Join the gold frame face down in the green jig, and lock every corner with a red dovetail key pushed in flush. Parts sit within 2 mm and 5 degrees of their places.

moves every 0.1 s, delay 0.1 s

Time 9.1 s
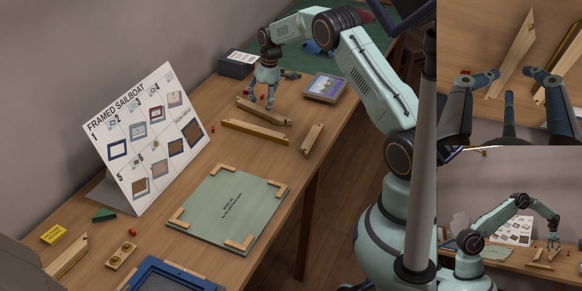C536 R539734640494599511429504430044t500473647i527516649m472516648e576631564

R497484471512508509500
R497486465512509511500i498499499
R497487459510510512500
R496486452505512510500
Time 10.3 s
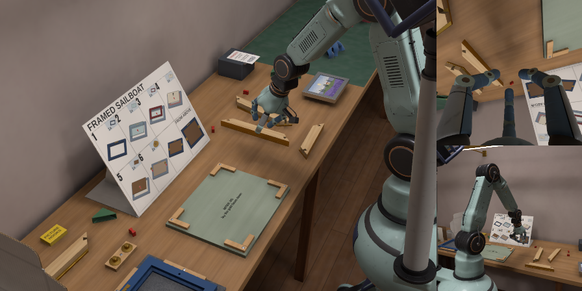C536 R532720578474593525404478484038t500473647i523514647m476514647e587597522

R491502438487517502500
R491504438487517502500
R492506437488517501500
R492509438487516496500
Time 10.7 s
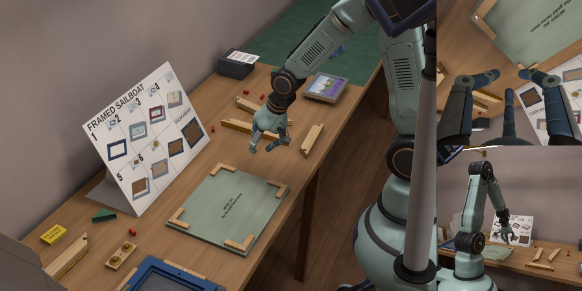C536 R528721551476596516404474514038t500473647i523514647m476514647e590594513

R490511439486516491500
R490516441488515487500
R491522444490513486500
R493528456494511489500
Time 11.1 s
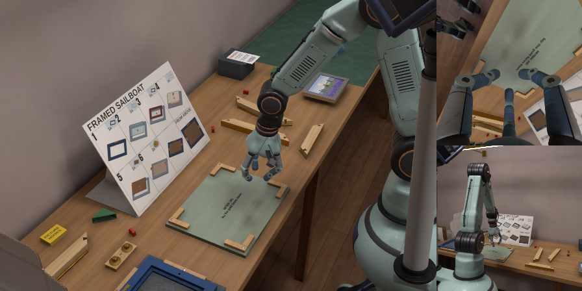C536 R525728522494600503409494541038t500473647i523514647m476514647e580597509

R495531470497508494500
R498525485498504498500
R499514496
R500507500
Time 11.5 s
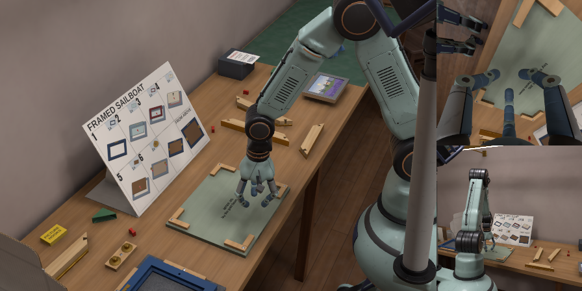C536 R524737514500600500412500548038t500473647i523514647m476514647e571601509

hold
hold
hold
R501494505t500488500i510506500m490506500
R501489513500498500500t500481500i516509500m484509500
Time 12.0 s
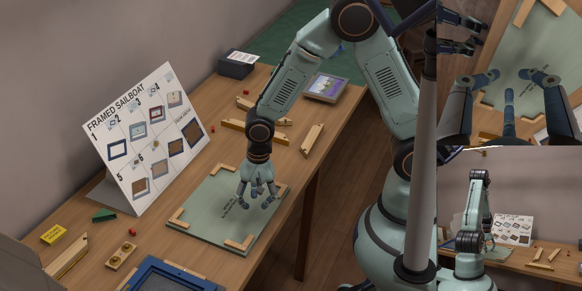C536 R524738514500600500412500548038t500473647i523514647m476514647e570602509

R503486529501494502500
R504486545503490505500
R506488556506486509500
R507491562509483511500i502501500
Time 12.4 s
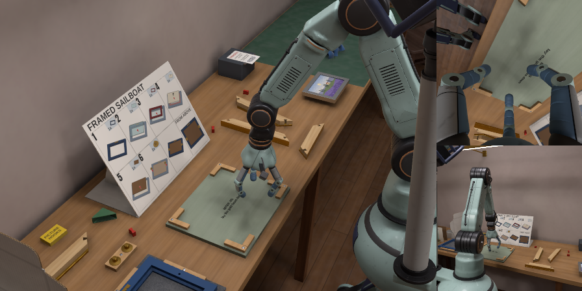C536 R525733526496600501409496540073t500455647i538522647m462522647e575599512

R507493563510482509500
R506495564511482505500
R506497565511481501500
R506498565510480498500
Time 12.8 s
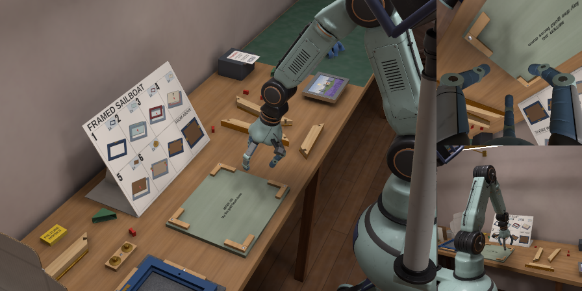C536 R527730553481598511403480514075t500454647i540523647m460523647e581598518

R506499565511479497500
R506500564512480497500
R506501564512480497500
R506502564512480496500
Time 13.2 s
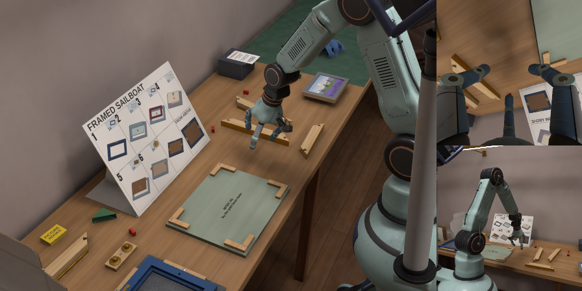C536 R530729584479596520404484477075t500454647i540523647m460523647e580603531

R506503564511481495500
R506504565510481494500
R505505561504482492500
R504505557498484489500
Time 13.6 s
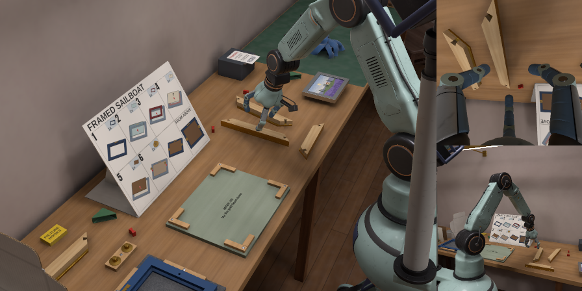C536 R532730609479594527413495452075t500454647i540523647m460523647e579609541

R502506550493487488500
R502506541490490489500
R502506535490491490500
R502507532491492492500
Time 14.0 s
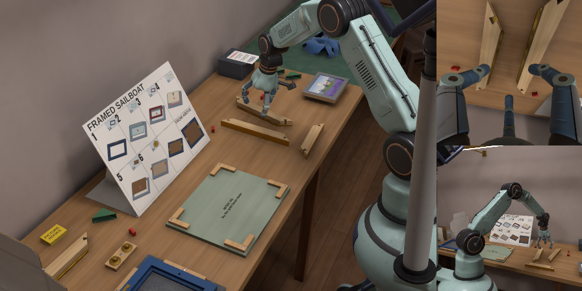C536 R534732630491599514424502435075t500454647i540523647m460523647e575623557

R502508530492494494500
R502509526494495496500
R501511519497496498500
R500511512499497499500
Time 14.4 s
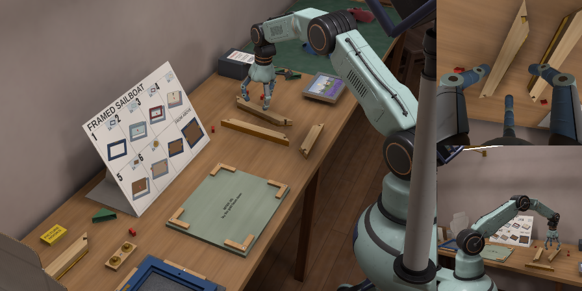C536 R536736644500600500432500426075t500454647i540523647m460523647e573645572

R500506506
hold
hold
hold
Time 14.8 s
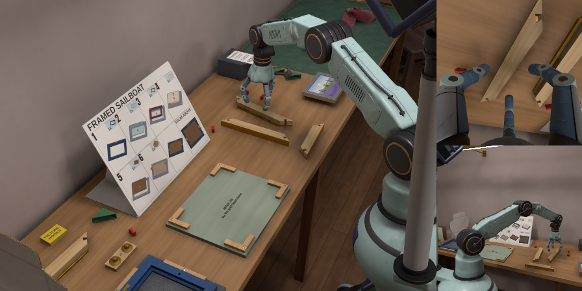C536 R536738646501600500434500425075t500454647i540523647m460523647e573648573

R500505500t500512500i490494500m510494500
R500511500
R500518499t500512500i489494500m511494500
R500522499500500501500t500508500i492496500m508496500
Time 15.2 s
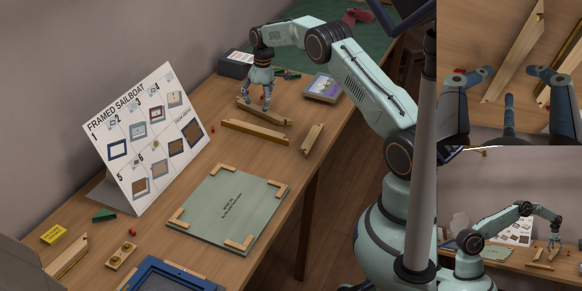C536 R536740646500600500434500425060t500463647i534519647m466519647e573649573

R500518500t500505499i495497499m505497499
R500511500t500505500i496497500m504498500
R500505500t500503499i497498499m503498499
Rt500506498i493496498m506496498
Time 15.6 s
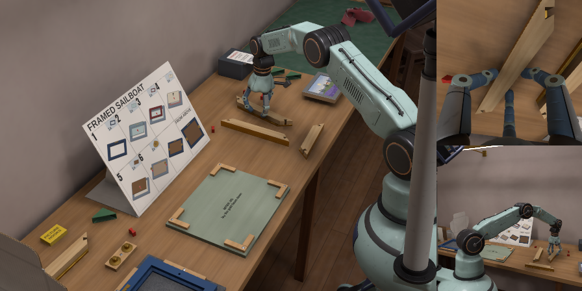C536 R536748646500600500434500425045t500470647i526516647m474516646e572652574

hold
Rt500506498i495495498m506495498
Rm504495499
Ri498495499
Rm502495499
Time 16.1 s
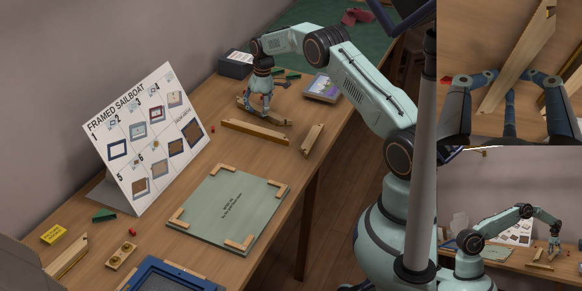C536 R536748646500600500434500425039t500471646i522515646m477515646e572652574

hold
hold
R500492500
R500483499
R499473492503503501500
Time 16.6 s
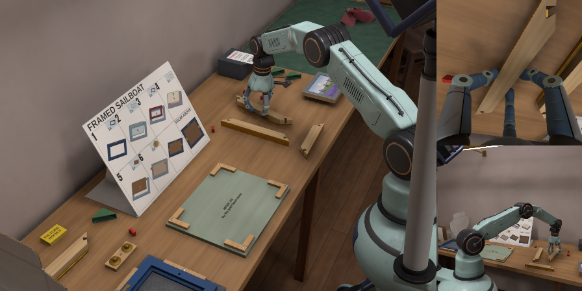C536 R536746646500600500434500425039t500470646i523515646m477514646e572652574

R499468483505506503500i499495499m501495499
R498470477508507506500
R498477474511507507500
R498481470512508509500
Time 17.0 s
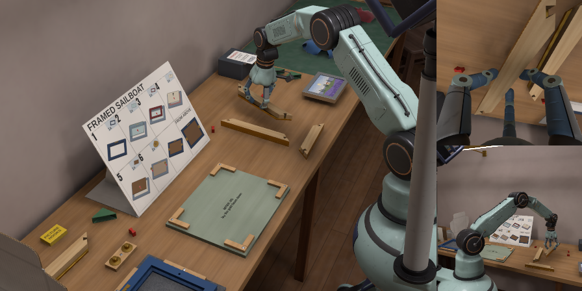C536 R535734639494599510427502431040t500470646i523514646m477514646e574635566

R498483466512508511500
R498484459511510512500
R498485452509512513500
R497486445502514511500
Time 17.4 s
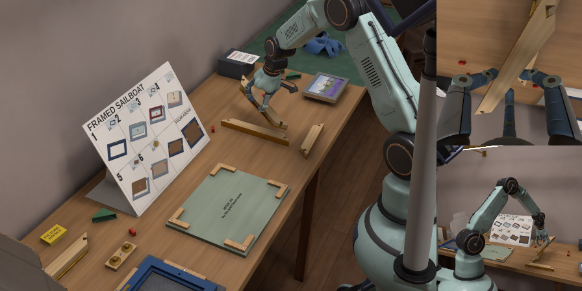C536 R533726623480593530418501443040t500470646i523514646m477514646e578614549

R496487438495516509500
R495490436491517507500
R494492436489517506500
R494495436488518506500
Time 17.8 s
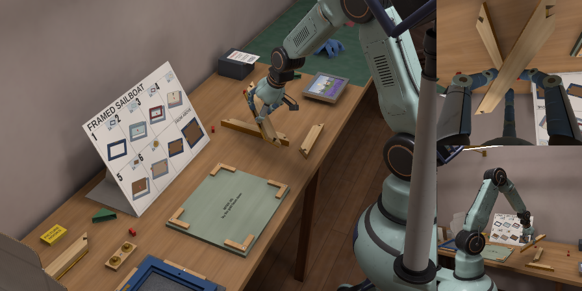C536 R531721596475592530407486465040t500470646i523514646m477514646e583602532

R494497436488518506500t500507498i500495499m501495499
R494499436488518505500
R493500435487518503500i496497498m504497498
R493502435487518502500
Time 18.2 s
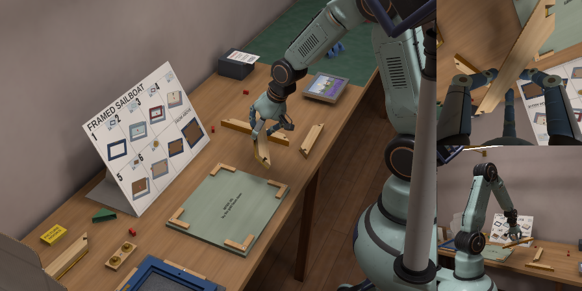C536 R529720565474594521403474498039t500470646i523514646m477514646e588595516

R493505434487518501500
R493508434486517497500
R493511434486517492500
R493515437487516487500
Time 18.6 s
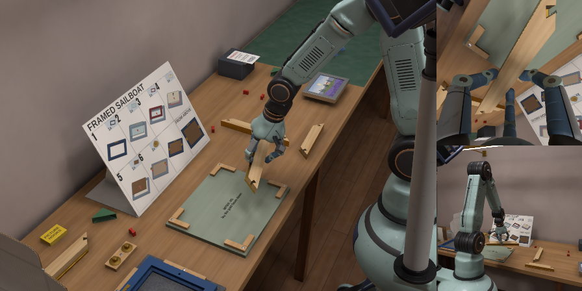C536 R526722540480597511406478525038t500470646i522514645m479514645e589594511

R492521439489515485500
R493528452493512488500
R496533465496509493500
R499527482498505497500
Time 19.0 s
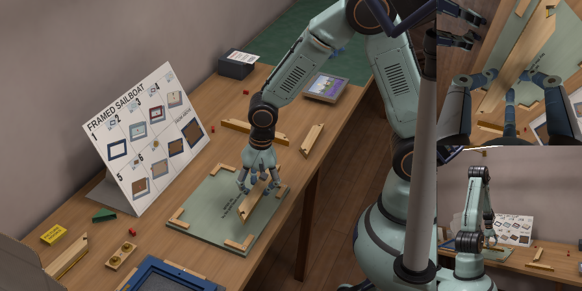C536 R524732517498600502411498546038t500470646i521515645m479515645e577598509

R500515495
R500507500499500500500
hold
hold
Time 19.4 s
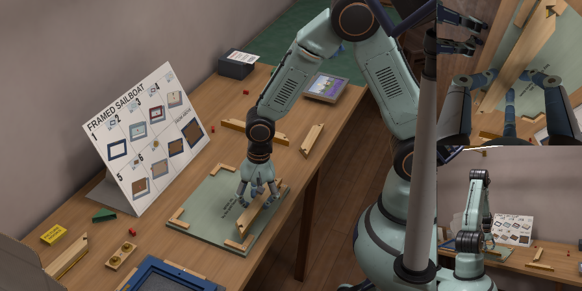C536 R524738514500600500412500548038t500470646i521515645m479515645e570602509

hold
R499501501497500499500
R497504503495499498500
R497509503
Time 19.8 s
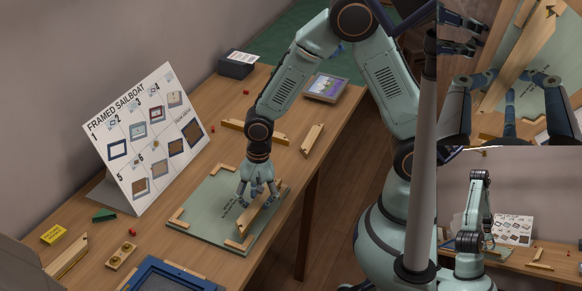C536 R524739514501600497412502548038t500470646i521515645m479515645e569602509

R499513501498500499500
R501509501
R502504502500500500500
R502503501501500500500
